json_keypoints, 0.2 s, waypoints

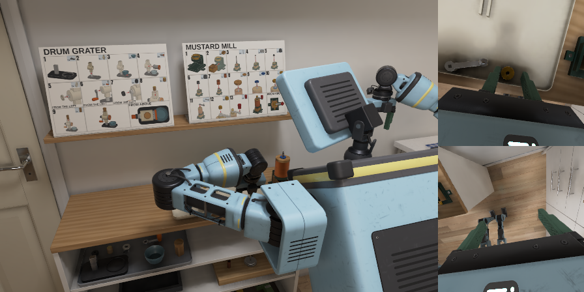R 437 -334 276, 0 0 -100, 0 -100 0, 110. L 446 211 42, 39 -1 -92, -1 -100 0, 44. Base. Camera -441 551 674, 89 -23 -40, -26 -97 -1
{"right": {"points": [437.1, -334.0, 395.6, 437.2, -268.9, 275.6, 437.2, -398.9, 275.6]}, "left": {"points": [399.4, 211.6, 152.7, 445.7, 178.7, 42.3, 446.3, 242.9, 42.0]}, "base": [0.0, 0.0, 0.000]}

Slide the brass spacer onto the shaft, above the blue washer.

{"right": {"points": [437.3, -334.3, 395.2, 437.3, -269.3, 275.2, 437.4, -399.3, 275.3]}, "left": {"points": [398.4, 214.5, 150.2, 444.6, 181.9, 39.6, 445.1, 246.1, 39.5]}, "base": [-0.1, 0.0, 0.000]}
